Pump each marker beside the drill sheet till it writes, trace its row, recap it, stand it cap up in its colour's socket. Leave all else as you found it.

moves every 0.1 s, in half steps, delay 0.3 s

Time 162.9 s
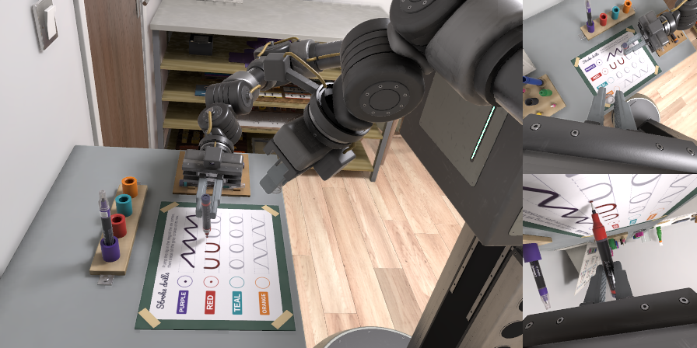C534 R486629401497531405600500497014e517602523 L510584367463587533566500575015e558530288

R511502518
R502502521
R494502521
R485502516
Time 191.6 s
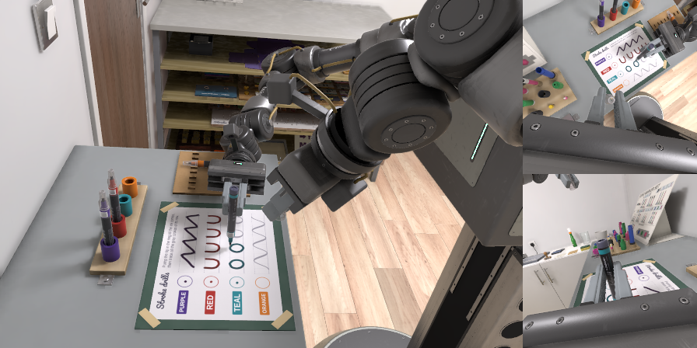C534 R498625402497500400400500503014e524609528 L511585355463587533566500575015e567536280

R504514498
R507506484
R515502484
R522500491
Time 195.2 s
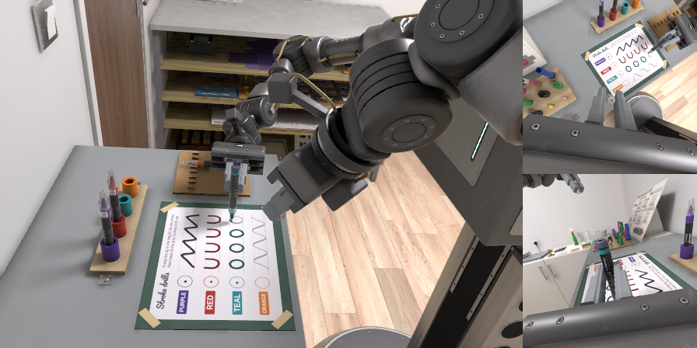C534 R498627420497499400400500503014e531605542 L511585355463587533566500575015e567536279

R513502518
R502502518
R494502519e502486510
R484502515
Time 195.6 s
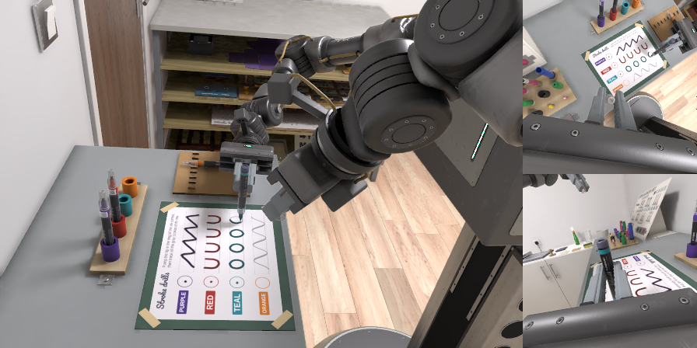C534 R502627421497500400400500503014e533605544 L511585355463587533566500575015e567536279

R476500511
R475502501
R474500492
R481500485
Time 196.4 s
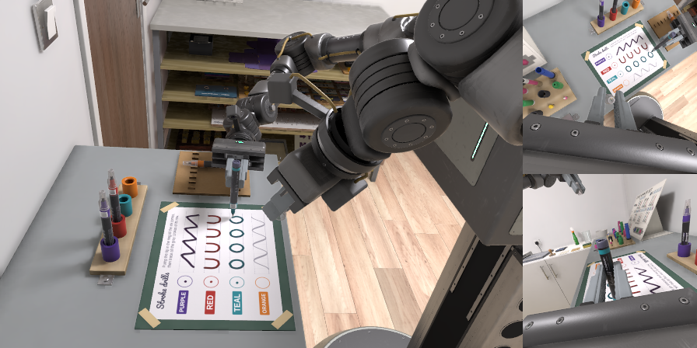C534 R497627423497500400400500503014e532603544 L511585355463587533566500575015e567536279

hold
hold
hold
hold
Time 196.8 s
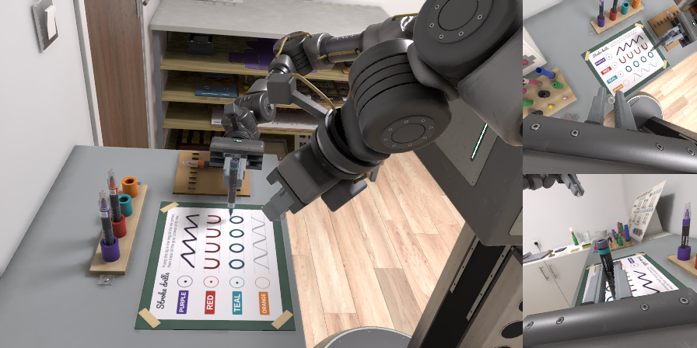C534 R496625422497500400400500503014e531602543 L511585355463587533566500575015e567536279

hold
hold
R500500497
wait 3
R499498499500500489500 L496500510
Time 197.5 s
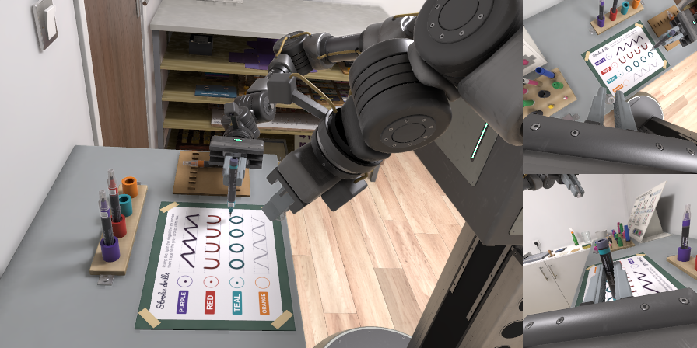C534 R496624422497500400400500503014e531602543 L511585355463587533566500575015e567536279

R497494497499500472500 L491500522
R493490496500500445500 L482500540e470484526
R490486493499500422500 L475500553e459480538
R487482491497500404500 L470500565e449480546
R485480489497500395500 L467502570
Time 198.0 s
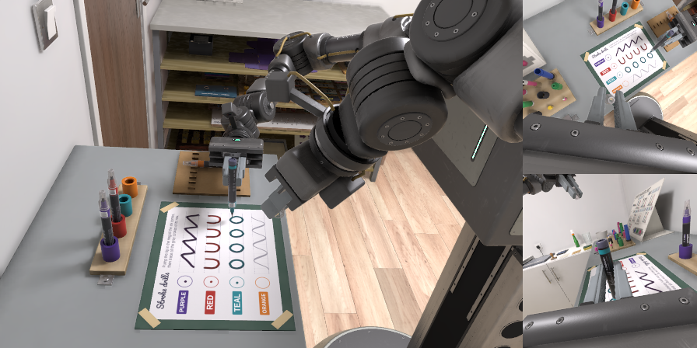C534 R496624421497500400400505503014e531602543 L511585356463587533566500575015e565535281

R485480489496500390500 L467502573
R485480489498502391500 L468502572501500501500
R488480489498500391500e494504492 L468500572
R488480489498500388500e493504488 L467500573
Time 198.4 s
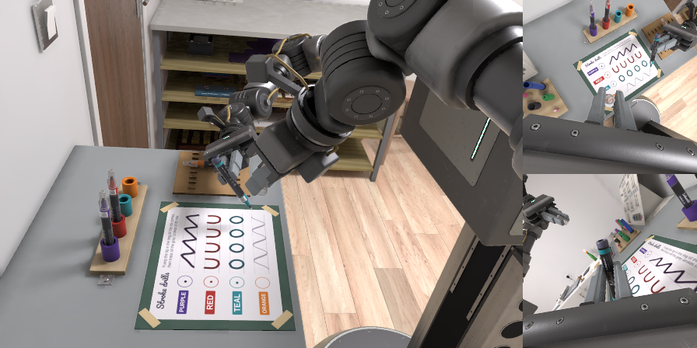C534 R494621420497500400418557502014e530604541 L506585367463587533567500575015e555531290

R487486488498500388500e494508486 L466500572
R485490489498500388500e497512486 L466500572
R485494489498500388500e495514485 L468502572
R485494489498500388500e497516483 L468500572
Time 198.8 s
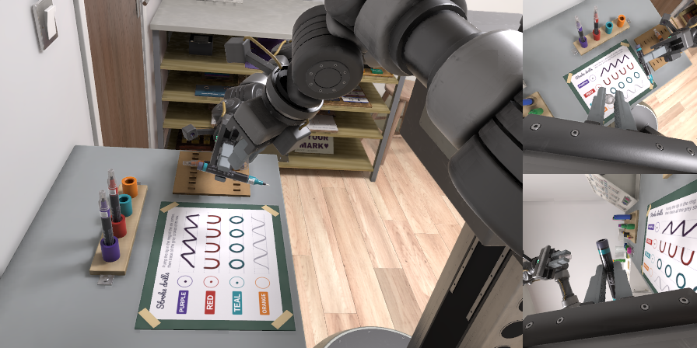C534 R491617417497500400478598501014e529605539 L499585381463587533567500575015e545529302

R487494488496502390500e497516483 L468502572
R487496488498502391500 L467500570
R487496491498500397500 L468502569
R487496491497500407500 L471500563
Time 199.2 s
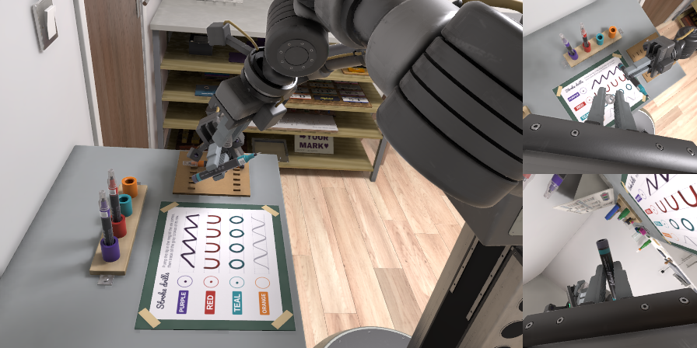C534 R488615415497500400560580499014e528608536 L492585397463587534567500575015e537528316

R491496492498500429500 L479500549
R494498495498500452500 L487498532
R499498499499500477500 L495498514e499494516
R501498499500500492500 Le502494504
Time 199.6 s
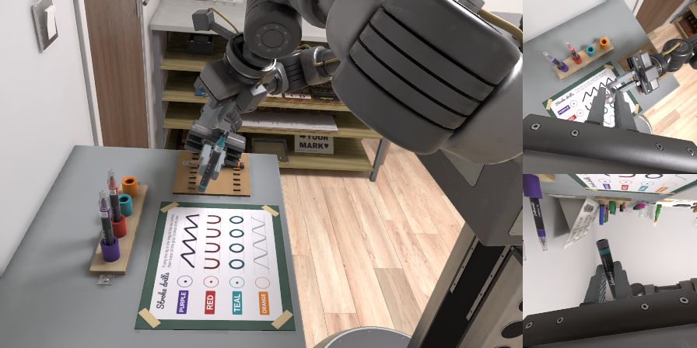C534 R485615413497500400597522497014e528611533 L485586411463587533567500575015e531527330

hold
hold
hold
L499514499
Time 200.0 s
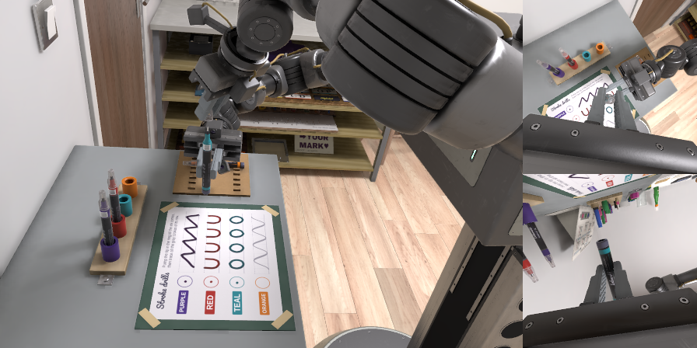C534 R485614412497500400600500497014e528612532 L483586415463586533566500575015e530527335

L499528499
L499538499
L500538500
L500534500
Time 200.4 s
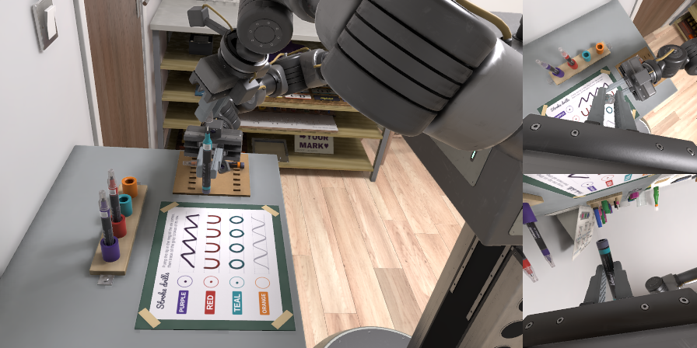C534 R485614412497500400600500497014e528612532 L483587415463586534567500575015e530527334

L501526501
R501496499 L501522501
R500494497499500499500 L500518500
R500490497497500500500 L500516500
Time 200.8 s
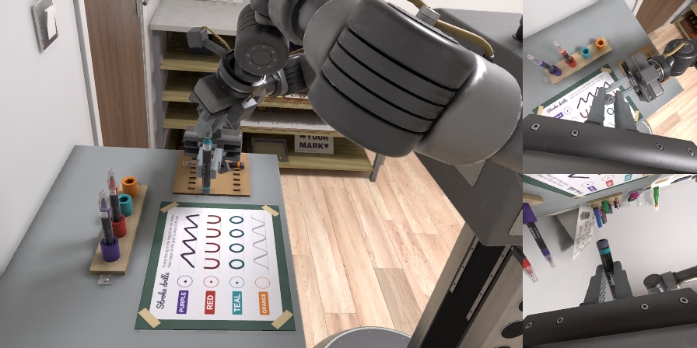C534 R485614412497500400600500497014e528612532 L483594415463586534567500575015e528532334

R500484497 L500518500
R500478497496500502500 L503524500
R501472496 L501528499
R500472494493500502500
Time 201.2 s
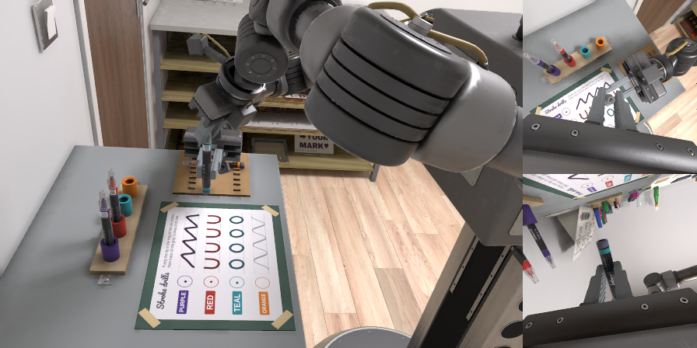C534 R485615412497500400600499497014e528612532 L483596415462586534566500575015e527534334

hold
R498472496 L501526501
hold
hold
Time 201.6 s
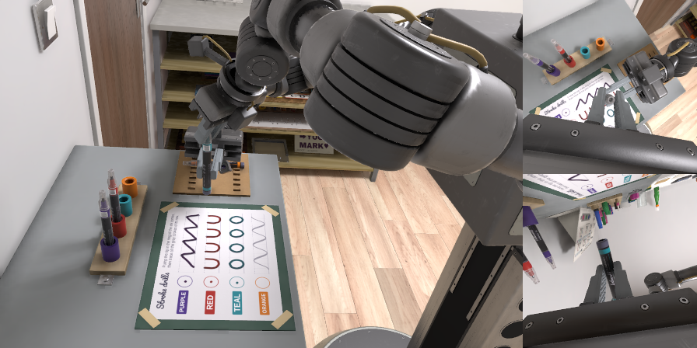C534 R485615412496501400600498496014e528612532 L483597415461586534566500575015e527535333

R500480497494498503500 L503516500
R500486497497498503500 L503506500
R500494497 L501496499
R500500500499500501500 L501490501e504484507
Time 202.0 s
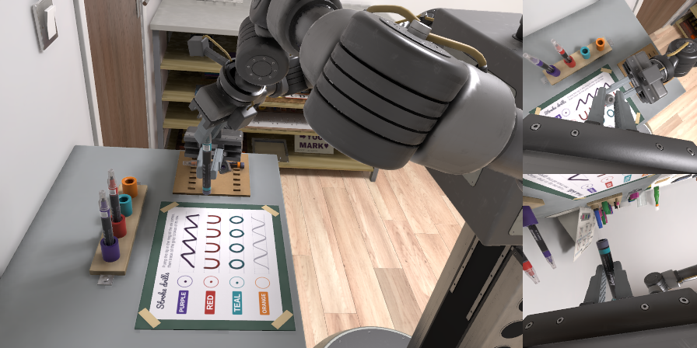C534 R485615412497501400600499497014e528612532 L483597415461586534566500575015e527535333

L501492501
L501492501
hold
R500510500
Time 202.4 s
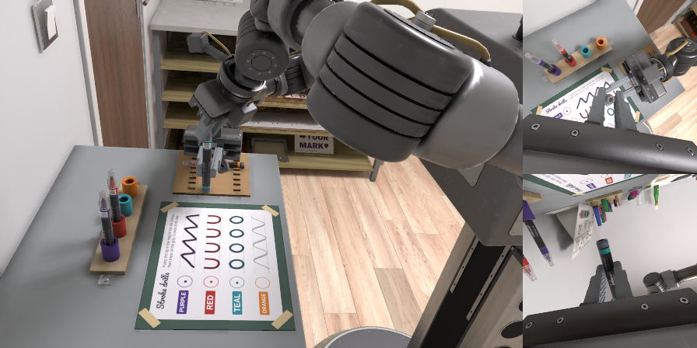C534 R484613412497499400600500497014e528612532 L483595415462586533566500575015e527533334

hold
R500500500500500500500
hold
hold
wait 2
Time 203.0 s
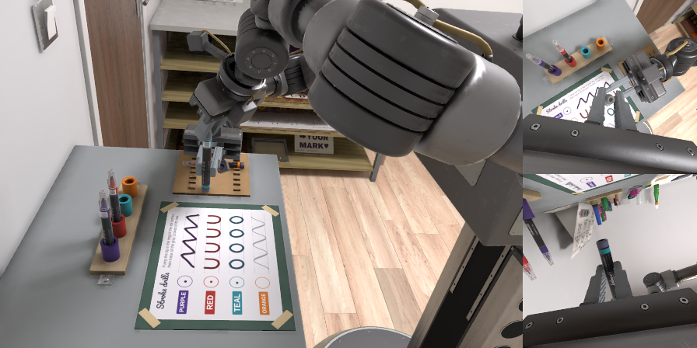C534 R484613412497499400600500497014e528612532 L483595415462586533566500575015e528532334

R500500500
hold
hold
hold
hold
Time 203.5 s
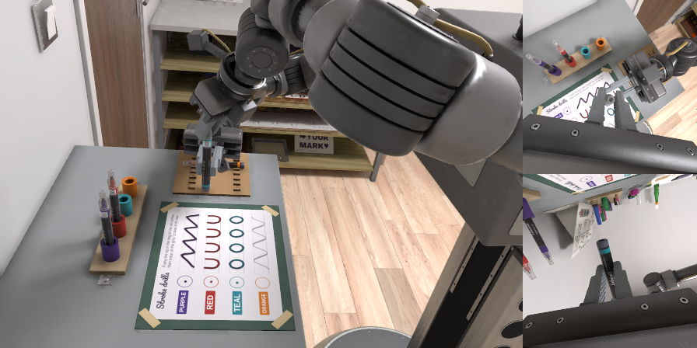C534 R484613412497499400600500497014e528612532 L483595415462586533566500575015e528532334

R500500500500500500516 L500506500
L500512500
R500506508 L500512500
R502512518503498500500
R504512537507494504500
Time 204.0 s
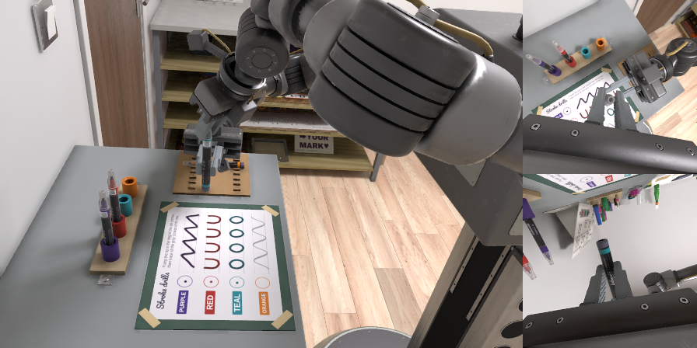C534 R484613412497499400600500497018e528612532 L483595415462586533566500575015e528532334

R509506549513488512500 L500500500
R510506556522478523500 L489502503
R513510559531468532500 L472506507
R515512558538460538500 L444512513
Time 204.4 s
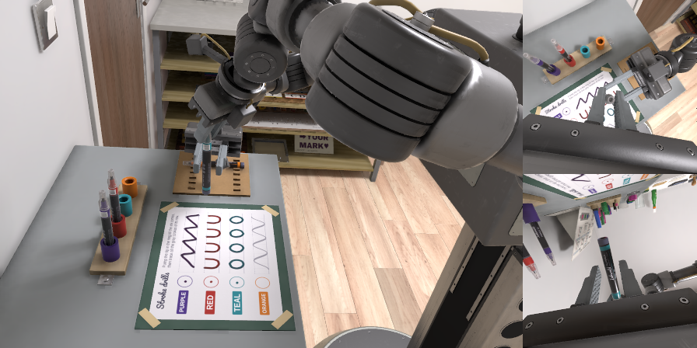C534 R485614417499502400600502499030e529611534 L483596415463586534567500575015e527533334

R516514559541456541500 L420518518
R513512562542454542500 L403520522
R513512565544454544500 L399522523
R512514563544454544500 L404520520e487518573
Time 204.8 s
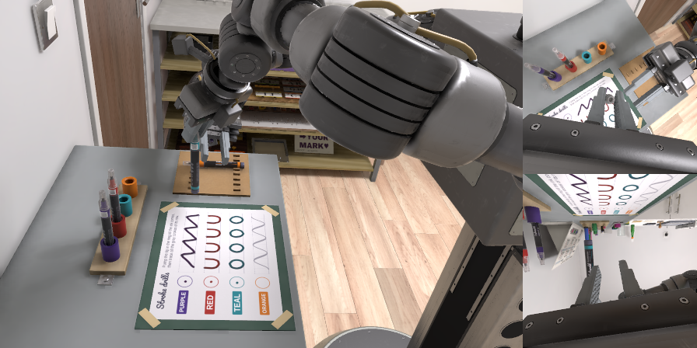C534 R488616428518525405595522524030e525596539 L476598417463587534567500575015e526535337

R511518565544454544500 L410520514
R509524563544454544500 L421516505
R506530561544456544500 L432516499
R505536559544456544500 L450514497
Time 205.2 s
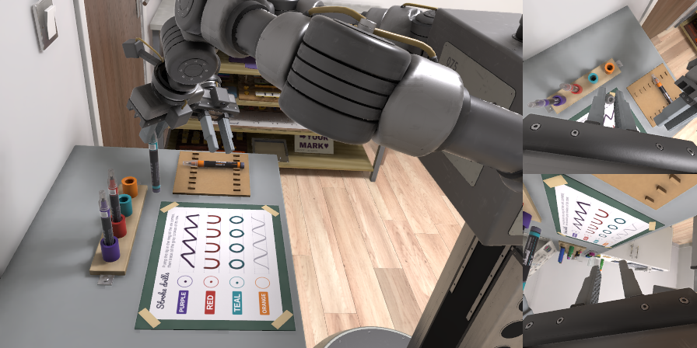C534 R490619441532557425573535558030e518575537 L456603421463587534567499574015e523540350

R502538559545454545500e487432464 L466508498
R501538558544454544500e490436464 L484502499
R499534557544454544500e495432465
R499532557541458541500e496450469 L501500499
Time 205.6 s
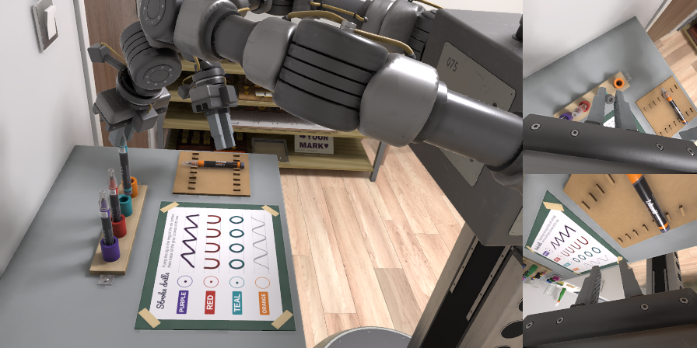C534 R491625453529584455541532586030e514559531 L444606422463587534567499574015e522544362

R497526550537462537500e496462472
R497522538528472529500e497478480
R497514524518482519500e498480482
R498506511509492508500
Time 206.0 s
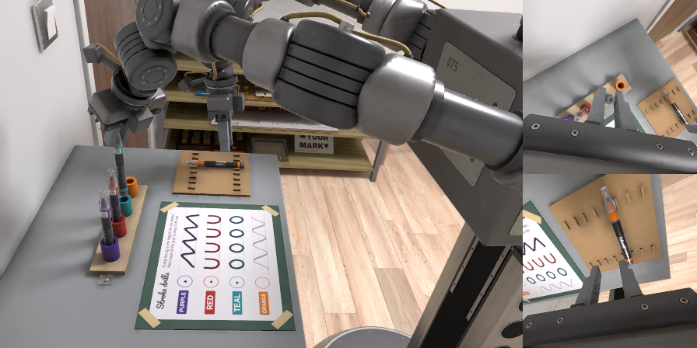C534 R491632464511599488506511599030e513547524 L443606421462586534567500575015e522545365

hold
hold
R501510499500500500500 L500504500
R500522500 L499510501
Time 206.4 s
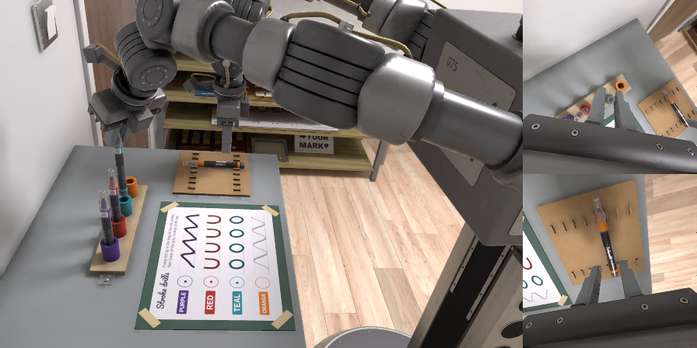C534 R491635469500600500494500600030e513543521 L443606421463586534567500575015e521545365

R500538500 L497518500
R497550500 L497524500
R499552499500502500500 L499530499
R500544500 L500532500
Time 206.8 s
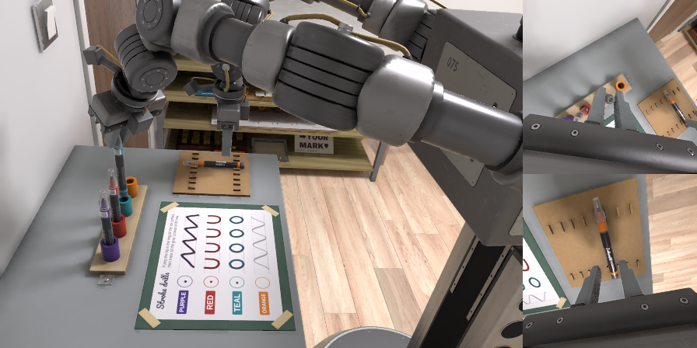C534 R491637469500600500494500600030e512544521 L443607422463586534567500575015e521545365

R501528499 L501534499
R500516500501500501470 L503532500
R500508500 L500524500
L501516501
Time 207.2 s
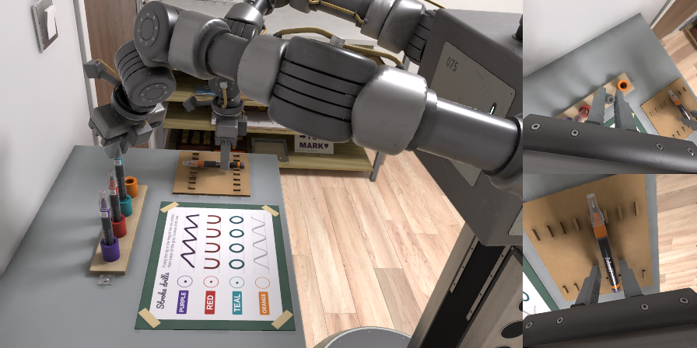C534 R490647469500600500495500600030e510551520 L442613421463586534567500575015e521549364

hold
hold
hold
hold
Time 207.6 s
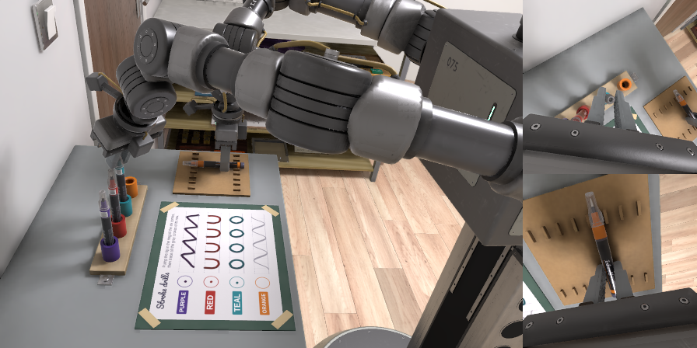C534 R490648469500600501495499600014e510552519 L442618421463586534567500575015e520552364

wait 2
R500494500 L500500500500500500516
R500484500499498501500
R500466494494494503500
R498454487489486506500
R496446472481472512500e521468533
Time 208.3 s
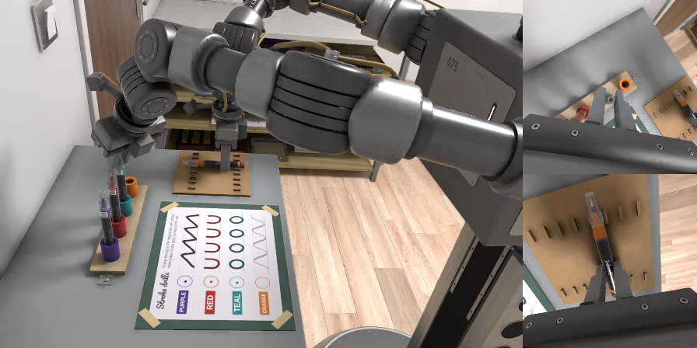C534 R490647469500600501495499600014e510552519 L442618421463586534567500575019e520552363

R493448458472458518500 L500496500
R491452445464448524500 L500488500
R491454439457440525500 L500476500
R494452437454436528500 L503456500
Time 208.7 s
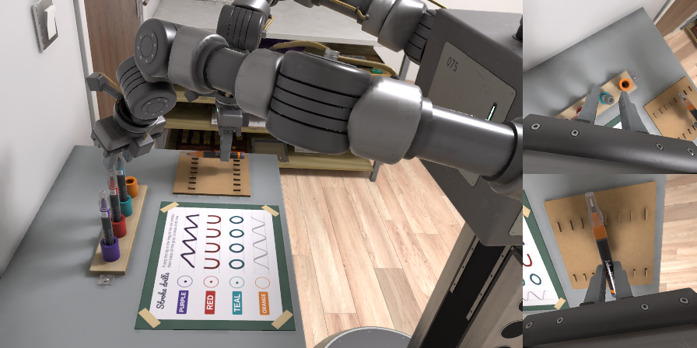C534 R490639465494599491481508598014e512547523 L442618421463586534567500575031e520552363

R495452435454438528500 L511442500
R495456432453442530500 L532434495
R493460431452448531500 L553436490e511444444
R493468428449456534500 L577442485
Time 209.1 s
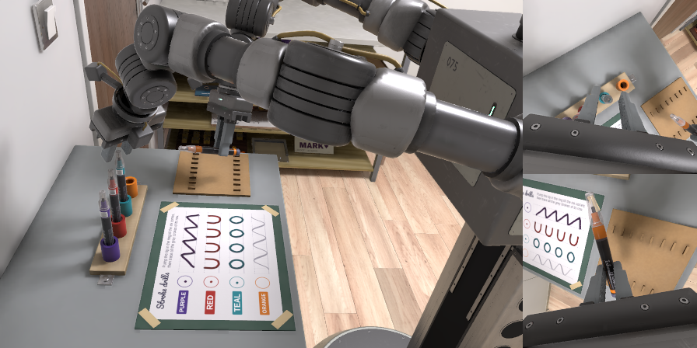C534 R488630455488592464446524581014e518549535 L442613421463586534567500575031e520549364

R493474422447466536500e511564527 L596448483
R493480422445474536500e505574513 L605450481
R493480422442478536500 L607450482
R493480422440478537500 L603452484
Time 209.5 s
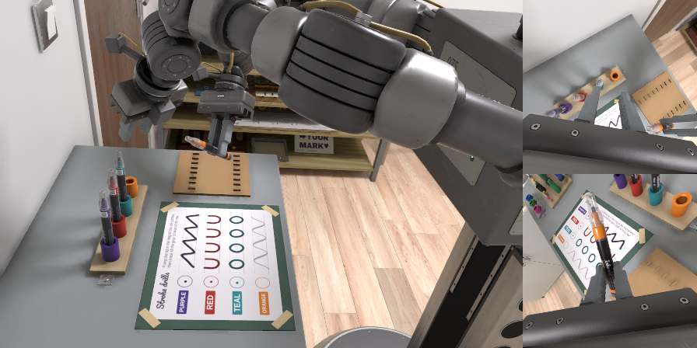C534 R487622441488573432416529546014e522558543 L452601420462586533566500575031e522539354

R495482427442478536500 L593460486
R495482432444480533500 L572466488
R497484439450482530500 L549480491
R498488452463488522500 L525490496e510484495
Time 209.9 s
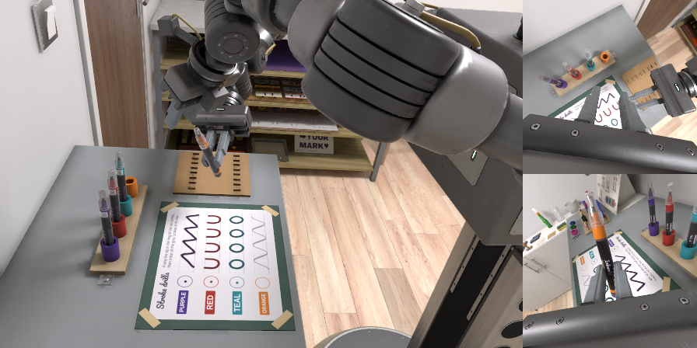C534 R485618424489535407403517518014e522573543 L475590416462586534566500575031e527532339

R499492469474492516500
R500496486488496507500 L503500500499500499500
hold
R501500499 L500500500
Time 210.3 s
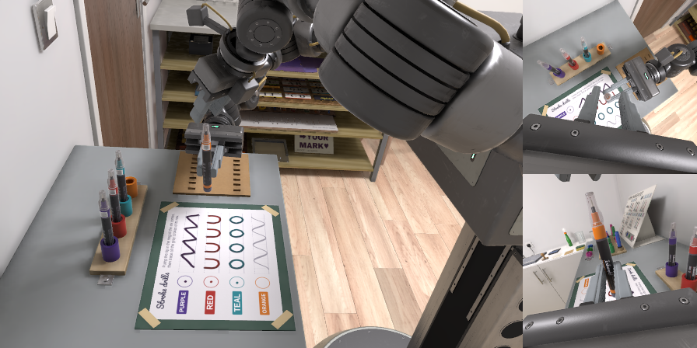C534 R484614413496504400400502504014e520589535 L483586415462586534566500575031e530528334

hold
hold
hold
L503512500
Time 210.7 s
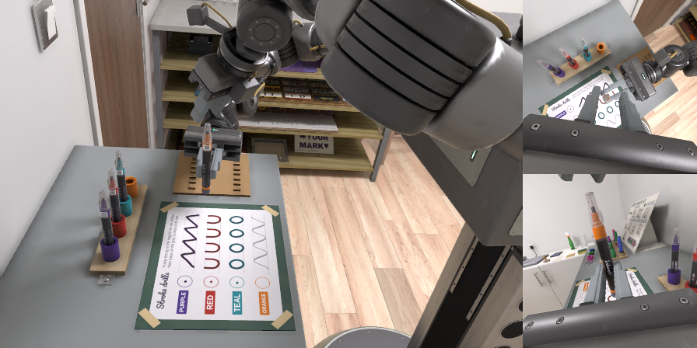C534 R485614412497500400400500503014e519592533 L483586415462587533566500575031e530527335

L503526500
L503540500
L501544499
L501540499
L501528499
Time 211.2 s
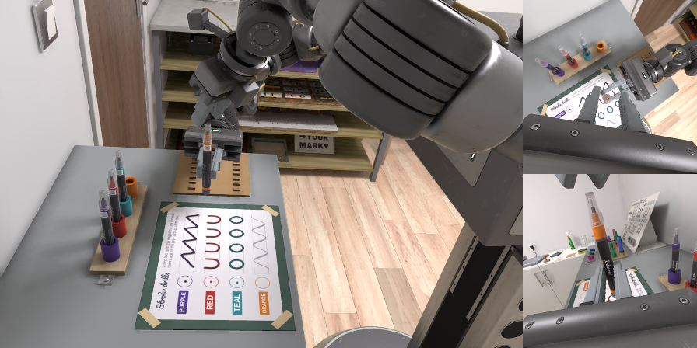C534 R485614412497500400400500503014e519592533 L483587415463587533566500575031e529529334

L500514500
hold
hold
L500500500500500500470
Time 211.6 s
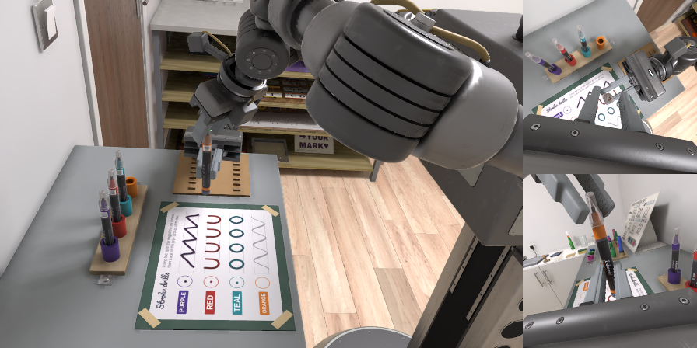C534 R485614412497501400400500503014e519592533 L484596415463587533566500575031e527533334

hold
hold
hold
hold
hold
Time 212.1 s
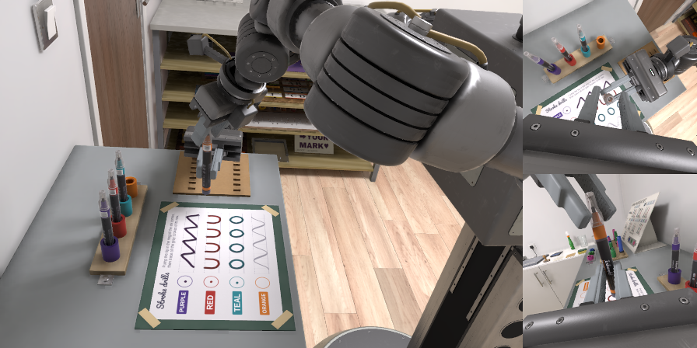C534 R485614412497501400400500503014e519592533 L484597415463587533566500575031e527534334

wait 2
L500490500
L500482500
L501472501
L503466500
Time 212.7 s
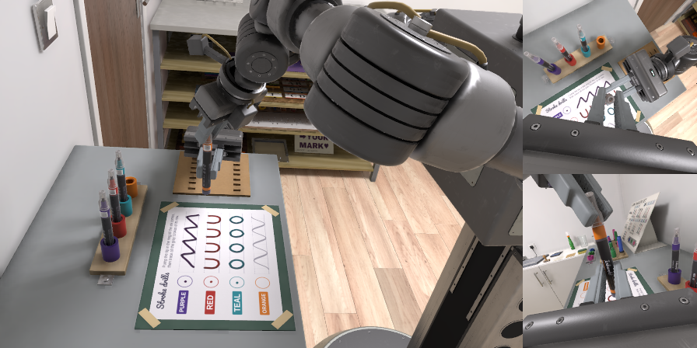C534 R485614412497500400400500503014e519592533 L483597415463587533566500575015e527534334

L501458501
L503462497
L501466499
R501500499500500497500 L500468497
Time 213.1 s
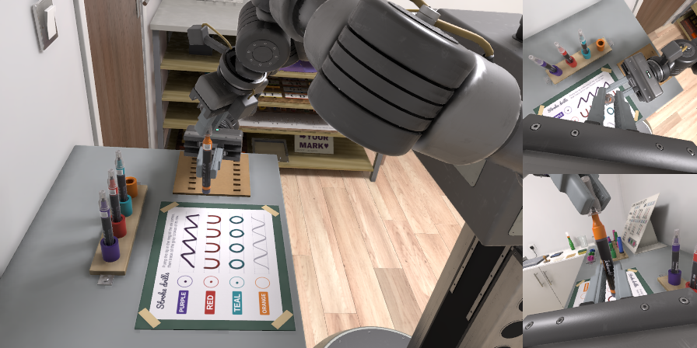C534 R485614412497500400400500503014e519592534 L483591415462586533566500575015e528532334

R503500494500500486500 L504480490
R508500488501502473500 L508492480e511490480
R518502475503504448500e497502492 L516500460e514496458
R526502464504506422500 L519500441e518500443
